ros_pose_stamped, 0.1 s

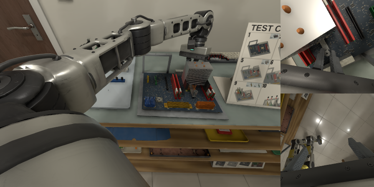R 333 -439 272, 0 0 -100, 0 -100 0, 110. L 574 229 61, -19 -17 -97, 2 98 -17, 16. Base. Head 46 45. Camera 96 59 375, 49 52 -70, 72 -69 0
right_pose: {position: {x: 0.3333, y: -0.4392, z: 0.2720}, orientation: {x: -1.000, y: 0.000, z: 0.000, w: 0.000}}
right_gripper: {position: 0.1100}
left_pose: {position: {x: 0.5740, y: 0.2293, z: 0.0608}, orientation: {x: -0.018, y: -0.992, z: 0.086, w: 0.093}}
left_gripper: {position: 0.0158}
base: {forward: 0.0000, left: 0.0000, turn_left: 0.000}
head: {pan: 0.809, tilt: 0.779}

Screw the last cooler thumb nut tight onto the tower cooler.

right_pose: {position: {x: 0.3333, y: -0.4390, z: 0.2719}, orientation: {x: -1.000, y: 0.000, z: 0.000, w: 0.000}}
left_pose: {position: {x: 0.5733, y: 0.2295, z: 0.0579}, orientation: {x: -0.020, y: -0.991, z: 0.092, w: 0.092}}
left_gripper: {position: 0.0060}
head: {pan: 0.807, tilt: 0.779}
